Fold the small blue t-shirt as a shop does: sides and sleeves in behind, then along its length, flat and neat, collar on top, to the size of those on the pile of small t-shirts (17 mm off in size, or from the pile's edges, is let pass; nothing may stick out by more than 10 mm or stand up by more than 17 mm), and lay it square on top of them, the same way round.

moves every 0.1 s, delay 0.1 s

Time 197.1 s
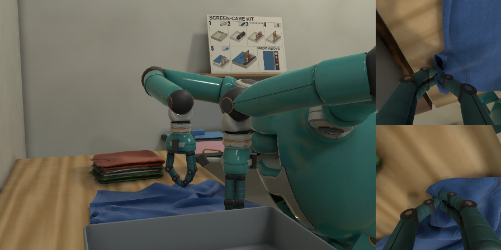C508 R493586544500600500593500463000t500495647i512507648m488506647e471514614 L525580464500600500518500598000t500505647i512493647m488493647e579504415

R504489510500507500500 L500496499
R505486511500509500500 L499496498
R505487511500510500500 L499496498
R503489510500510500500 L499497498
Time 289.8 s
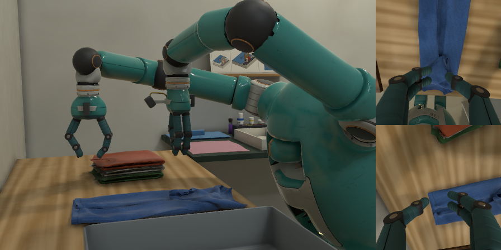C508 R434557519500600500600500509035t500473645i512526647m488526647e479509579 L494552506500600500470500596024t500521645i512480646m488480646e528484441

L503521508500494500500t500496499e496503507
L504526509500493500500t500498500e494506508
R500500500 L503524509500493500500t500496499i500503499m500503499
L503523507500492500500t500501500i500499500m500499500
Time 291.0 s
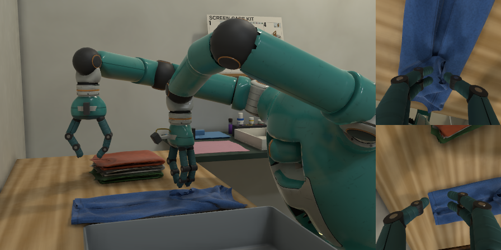C508 R434557519500600500600500509035t500473645i512526647m488526647e479509579 L495576513500600500449500586020t500519645i512482647m488482647e521492449

L499510504
L498508506
L496507508500499500500
L495506510
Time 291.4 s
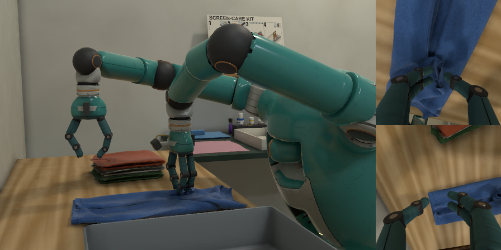C508 R434557519500600500600500509035t500473645i512526647m488526647e479509579 L494580516500600500448500585020t500519645i512482647m488482647e519494451

L495506511500500500500
L496505510
L497505508e498502510
L498506506
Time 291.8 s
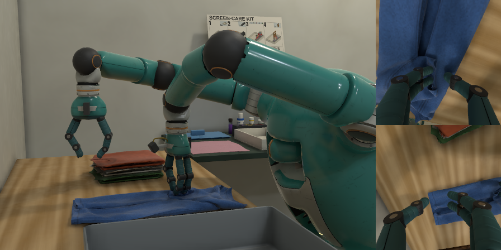C508 R434557519500600500600500509035t500473645i512526647m488526647e479509579 L492582520500600500448500585020t500519645i512482647m488482647e518496456

L498507504
L499506502
L500504501
hold
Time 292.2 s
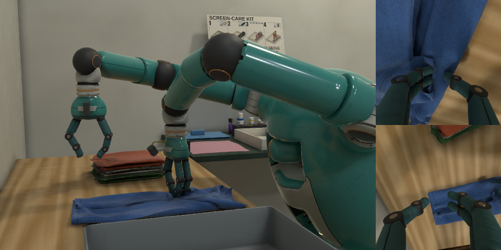C508 R434557519500600500600500509035t500473645i512526647m488526647e479509578 L492585521500600500448500585020t500519645i512482647m488482647e517497457

L500502500
hold
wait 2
L500496500
L500492500
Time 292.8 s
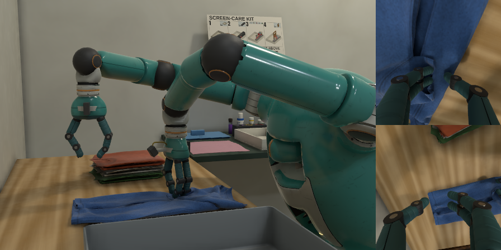C508 R434557519500600500600500509035t500473645i512526647m488526647e479509579 L492584521500600500448500585020t500519645i512482647m488482647e518497457

L500488501
L500486500
L500483498500501500500
L500482497500503500500
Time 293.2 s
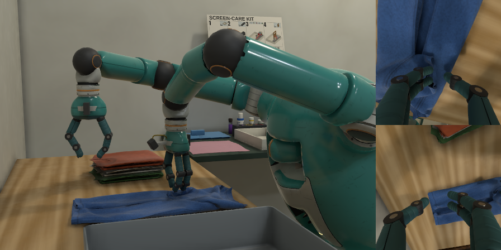C508 R434557519500600500600500509035t500473645i512526647m488526647e479509579 L492578521500600500448500586020t500519645i512482647m488482647e519494456

L501479495500503500500
L502477493500503500500
L502475490500503500500
L502475490500503500500
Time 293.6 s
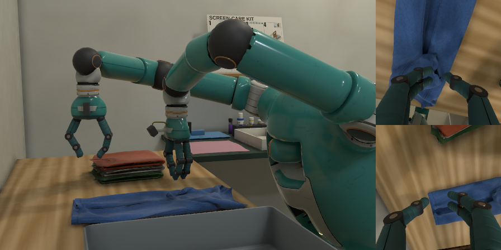C508 R434557519500600499600500509035t500473645i512526647m488526647e479509579 L493569518499600500453500588020t500519645i512482647m488482647e521490452

L501484493
hold
hold
L500500501
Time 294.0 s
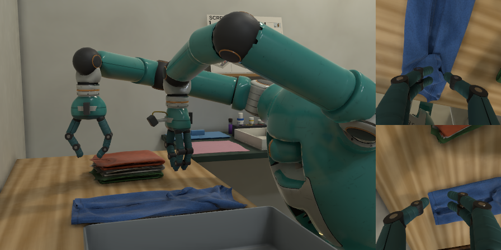C508 R434557519500600500600500509035t500473645i512526647m488526647e479509579 L493565516500600500454500589020t500519645i512482647m488482647e523488450

hold
hold
B498498500
B493491500
B486482499
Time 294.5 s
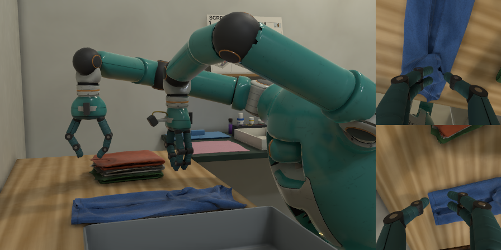C508 R435557520500600500600500509035t500473645i512526647m488526647e479509580 L493565517500600500454499589020t500519645i512482647m488482647e523488452

B481476499
R501499503500500500500 B479473499
B480475499
B485481500
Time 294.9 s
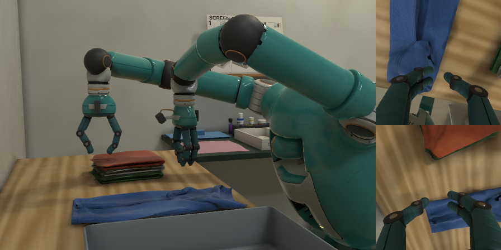C508 R440557534500600500600500509035t500473645i512526647m488526647e484509593 L498565531500600500454500589020t500519645i512482647m488482647e528488465

B492490500
hold
hold
hold
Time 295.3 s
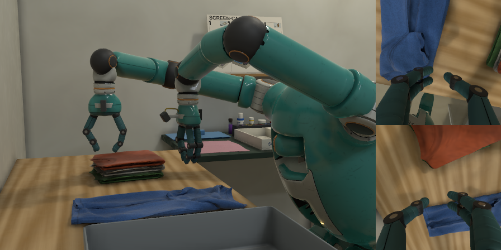C508 R441557537500600500600500509035t500473645i512526647m488526647e485509596 L499565534500600500454500589020t500519645i512482647m488482647e529488468

hold
hold
hold
hold
R500501498t500501500i500499500m500499500 L504501495500501500500t500505500i500495500m500495500
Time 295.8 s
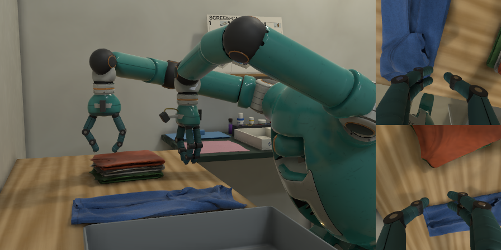C508 R441557537500600500600500509035t500473645i512526647m488526647e485509596 L499565534500600500454500589020t500519645i512482647m488482647e529488468

R501502496500499500500 L508502490500502499500t500513500i500487500m500487500
R501502494499498500500 L510502488500502499500t500521500i500479500m500479500
R501502494 L510502488500502499500t500525500i500475500m500475500
R501502494500499500500 L509502489500502499500t500526500i500473500m500473500
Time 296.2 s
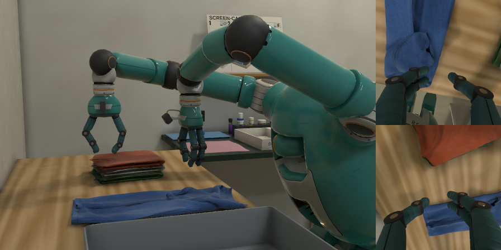C508 R441558535500600499599500511034t500474645i512525647m488525647e485509595 L503565530500600500456500590052t500535646i512467647m488467647e530488463

R501502494500499500500 L509502489501502499500t500522499i500477499m500478499
R501502495 L509502489501503499500t500513499i500486499m500486499
R500502495499499500500 L509503490
R500502495499498499500 L508503491500502500500t500502500
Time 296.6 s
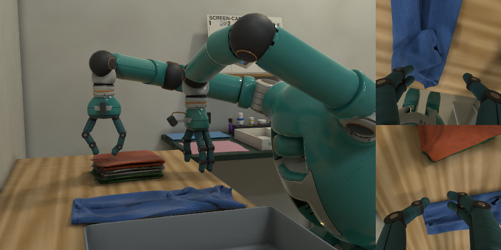C508 R442559532500600499599500512034t500474645i512525647m488525647e485510593 L507566526502600501460500591101t500560645i512441647m488442647e532488457

R501502495 L507503491500502499500
R501502494500499500500 L506503491500503499500
R501502494500499500500 L506503492500503499500
R501502495499498500500 L506503493500502499500
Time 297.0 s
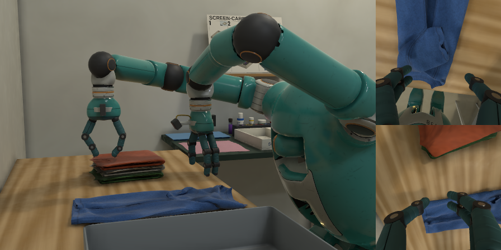C508 R442560530501600498599500514034t500474645i512525647m488525647e485511591 L510568522502600501463500593104t500561645i512440647m488440646e533488453

R501502495 L506503493500502499500
R501502495499499500500 L505503494500502500500
R501502494500499500500 L504503494500502500500
R501502495500498500500 L504504494500502499500
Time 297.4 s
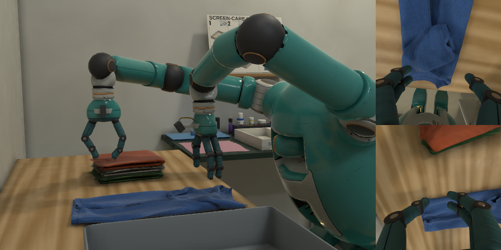C508 R442560528501600497599500516034t500474645i512525647m488525647e485511590 L512569519503600501466500594104t500561645i512440647m488440646e534489450

R500502495 L504504495
R500502495499499500500 L504504495500502499500
R501502494499499500500 L504504495e502500496
R501502495 L504504495500502500500e503498496
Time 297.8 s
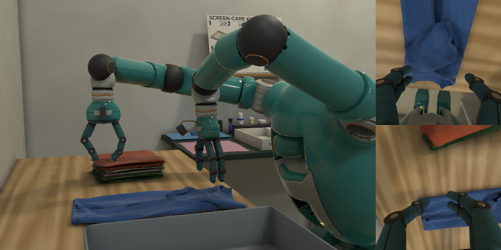C508 R442561526501600497598500518034t500474645i512525647m488525647e485512588 L514571517505600501468500595104t500561645i512440647m488440646e535490448

R501502495500499500500 L503504495500502500500
R501502495500498500500 L503504495500502499500
R501502494499498500500 L503505496
R500502494 L503505497501501499500
